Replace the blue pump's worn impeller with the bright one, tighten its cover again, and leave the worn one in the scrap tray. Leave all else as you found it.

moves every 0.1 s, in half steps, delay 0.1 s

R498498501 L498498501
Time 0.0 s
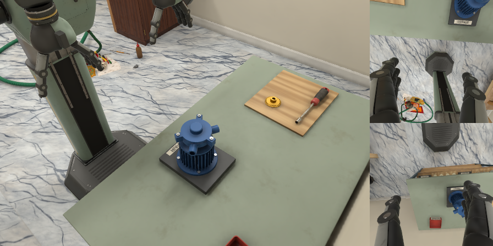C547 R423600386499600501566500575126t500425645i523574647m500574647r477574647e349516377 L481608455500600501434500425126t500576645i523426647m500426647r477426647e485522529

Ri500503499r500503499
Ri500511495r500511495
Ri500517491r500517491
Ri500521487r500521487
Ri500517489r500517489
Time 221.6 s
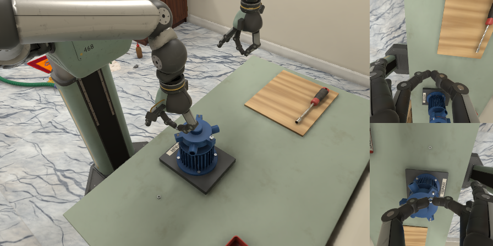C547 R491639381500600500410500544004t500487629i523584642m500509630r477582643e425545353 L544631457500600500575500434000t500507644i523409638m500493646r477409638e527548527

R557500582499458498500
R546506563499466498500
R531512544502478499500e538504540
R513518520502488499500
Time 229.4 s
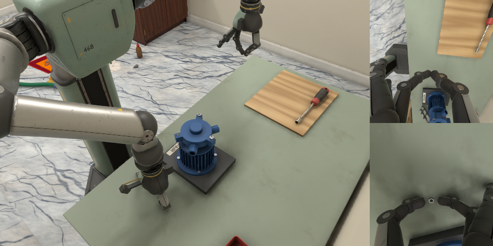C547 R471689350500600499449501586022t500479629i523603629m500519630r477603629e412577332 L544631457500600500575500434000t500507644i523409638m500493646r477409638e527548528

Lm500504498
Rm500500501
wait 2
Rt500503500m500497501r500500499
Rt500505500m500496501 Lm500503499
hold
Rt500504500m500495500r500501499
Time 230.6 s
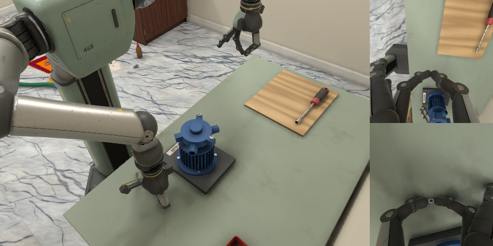C547 R471689350500600500449500586008t500485629i523603629m500512630r477601630e412577332 L544631457500600500575500434000t500507644i523409638m500493646r477409638e527548527

Rt500503501m500496501
Rt500499500i500499501m500499500
Rt500501499i500495504m500497498r500499501
Rt500501498i500494505m500496497r500496504
Rt500503499i500494505m500495498r500493505
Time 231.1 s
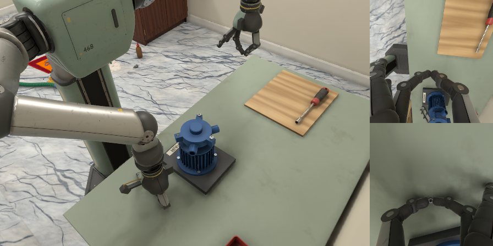C547 R471689350500600500449500586005t500487628i523601630m500510630r477601631e412577332 L544631457500600500575500434000t500507644i523409638m500493646r477409638e527548527

Ri500494505r500492506
Ri500494505r500494505
R497504499i500494505r500494505
hold
R497500499
R497494499i500494505r500494505e501490502
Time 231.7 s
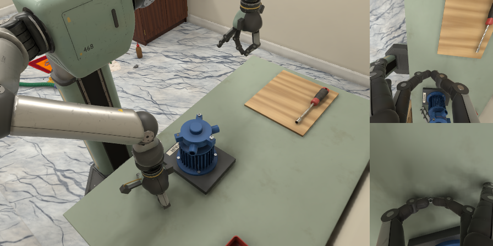C547 R471689351499600501449499586005t500487628i523599632m500509630r477599632e412577332 L544631457500600500575500434000t500507644i523409638m500493646r477409638e527548527

R497482499
R497470499t500503499i500494505r500494505
R497450499
R497428499
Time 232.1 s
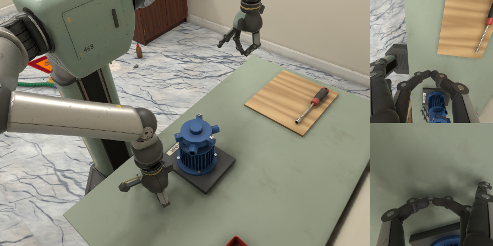C547 R470685350500600500449500586004t500487629i523593637m500509630r477593637e410572332 L544631456500600500575500434000t500507644i523409638m500493646r477409638e527548528

R498408501
R498398501e480442510
R498392501e481438515
R498388501e479440516
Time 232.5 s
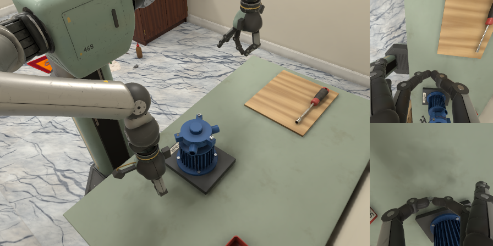C547 R471665350500600500449500586004t500487629i523592638m500509630r477591638e405560334 L544631457500600500575500434000t500507644i523409638m500493646r477409638e527548528

R503392512500502500500e489446519
R513402527500506500500e506448527
R528426551501512502500e529444541
R544460576501516502500e555462545
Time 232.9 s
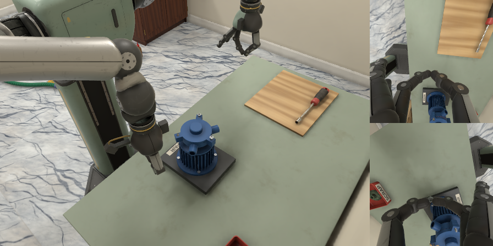C547 R473643354501600500452501588004t500487629i523592638m500509630r477591638e405548339 L544631456500600500575500434000t500507644i523409638m500493646r477409638e527548527

R552484588500518500500e569486541
R551496586500518500500e570498536
R541504571502514499500e560504530
R526512552502510499500
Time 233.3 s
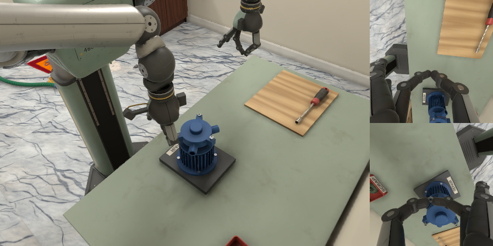C547 R484639372500600499463501593004t500487629i523592638m500509630r477591638e419546348 L544631457500600500575500434000t500507644i523409638m500493646r477409638e527548527

R512516530502506499500
R502520511
R498518501
hold
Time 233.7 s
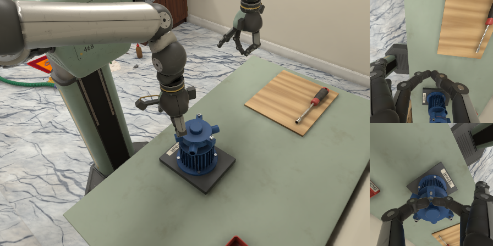C547 R487644377500600500467500594004t500487629i523592638m500509630r477591638e422548349 L544631457500600500575500434000t500507644i523409638m500493646r477409638e527548527

hold
hold
hold
hold
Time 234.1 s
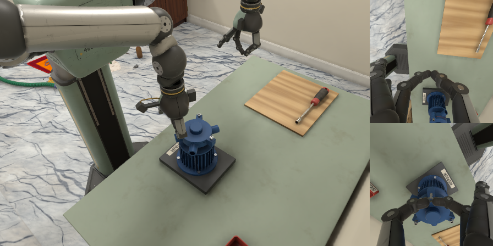C547 R487644377500600500467500594004t500487629i523592638m500509630r477591638e423548348 L544631457500600500575500434000t500507644i523409638m500493646r477409638e527548528

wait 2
R497504499
R498510501
R498512501
R498510501
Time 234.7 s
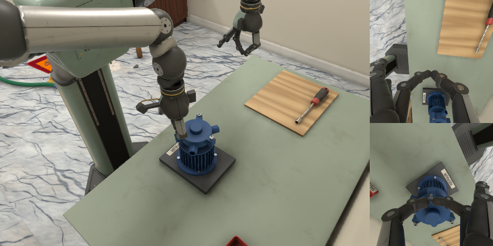C547 R487646378500600500467500594004t500487629i523592638m500509630r477591638e423549348 L544631457500600500575500434000t500507644i523409638m500493646r477409638e527548528

R497506499
R496504500
R496504500
R497504499
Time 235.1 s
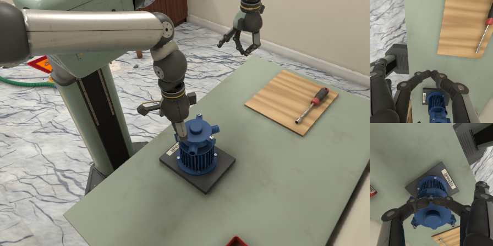C547 R487647378500600500467500594004t500487629i523592638m500509630r477591638e424550348 L544631457500600500575500434000t500507644i523409638m500493646r477409638e527548527

R497504499
R497504499
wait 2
R497502499
R497498499
R497496499
R497494499
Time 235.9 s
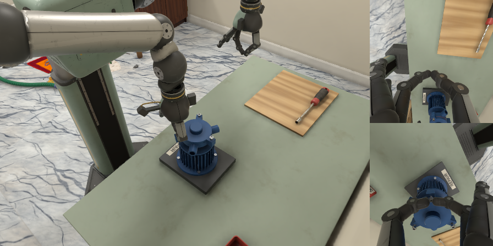C547 R487648378500600500467500594004t500487629i523592638m500509630r477591638e424550348 L544631457500600500575500434000t500507644i523409638m500493646r477409638e527548527

hold
Rt500503498m500494497
hold
hold
R497492499
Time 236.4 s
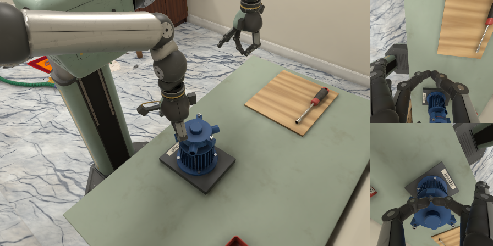C547 R487647378500600500467500594004t500488629i523592638m500509631r477591638e424550348 L544631457500600500575500434000t500507644i523409638m500493646r477409638e527548528

R497486499
R497484499
R496486500t500502499
Rt500500501i500511491m500501502r500511491
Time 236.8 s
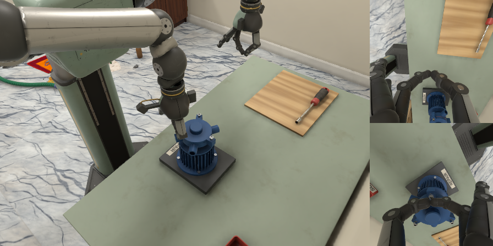C547 R487644378500600500467500594000t500490627i523592638m500505628r477591638e423549348 L544631457500600500575500434000t500507644i523409638m500493646r477409638e527548528

Rt500503501m500499502
Rt500504501
R497498499
Rt500501499i500501499m500497498r500500499
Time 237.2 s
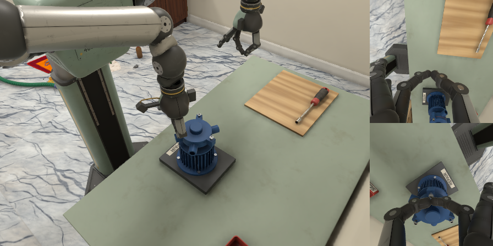C547 R487644378500600500467500594000t500491629i523602630m500506631r477602630e423549348 L544631457500600500575500434000t500507644i523409638m500493646r477409638e527548527

Rt500501499i500498502m500496498r500497502
Ri500496503r500494505
Rt500502499i500495504m500496498r500496504
R497492499t500501499m500497499
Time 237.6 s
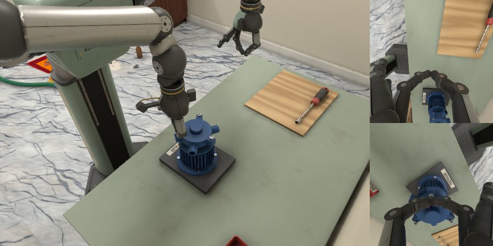C547 R487644378500600500467500594000t500491629i523598633m500505631r477598633e423549348 L544631457500600500575500434000t500507644i523409638m500493646r477409638e527548527

R493472497t500492503i500501500m500507503r500500499
R482458488500496500500t500480506i500504497m500523507r500504497
R457464463500488500500t500475507i500505496m500532507r500506495
R432478439500482500500t500476505m500526505 L493498493500494500500
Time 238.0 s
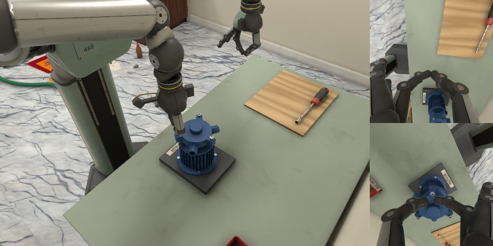C547 R483638374500600500463500593028t500477634i523601631m500523637r477600631e417545347 L544631457500600500575500434000t500507644i523409638m500493646r477409638e527548527

R419486426500480500500 L485498474500476500500
R414488422500478500500e409494466 L478500450500452500500
R414490422500478500500t500496500e409496473 L470504427500428500500
R417488423498478501500e409502477 L463506412500414500500
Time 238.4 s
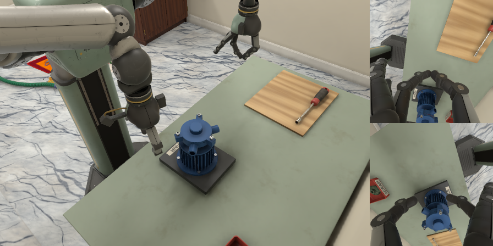C547 R463635356501600500447500585058t500462637i523602630m500537639r477603629e396544339 L539632444500600500596500471000t500507644i523409638m500493646r477409638e529546519

R416488421498478501500e410506482 L459506403498404501500
R415488424498478501500t500499500e413496494 L458504401497400499500
R414488425498478501500e415494500 L457504399497396499500
R419486429498478501500e422504500 L458506401498398501500e492494396
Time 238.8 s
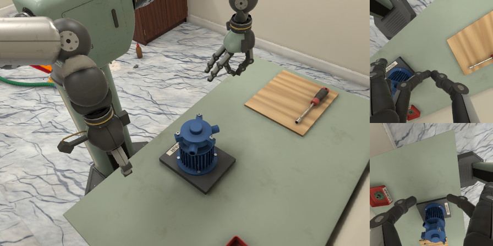C547 R445633339501600500433500574059t500461637i523602630m500537639r477603629e375544337 L530633423500600500590500544000t500507644i523409638m500493646r477409638e530544498

R427488435498480501500e435512499 L458506401498398501500e481490396
R438490445499484503500 L459504400497400499500e480502399
R455492460499488503500 L460506400497398499500e481514400
R472494475498492501500 L461506402498396501500e468508399
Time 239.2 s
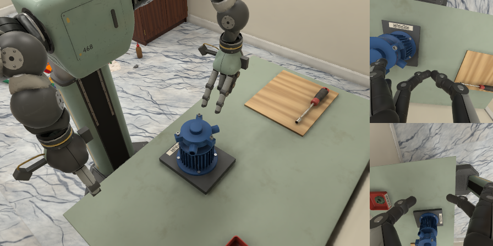C547 R434631328500600501425500566059t500461637i523602630m500537639r477603629e362547337 L521635400500600501535499594000t500507644i523409638m500493646r477409638e526544475

R486496490 L461506402497398499500e463510402
L460504404497400499500e457510407
L464504414497408499500e456516414
L471502429497424499500e463522428
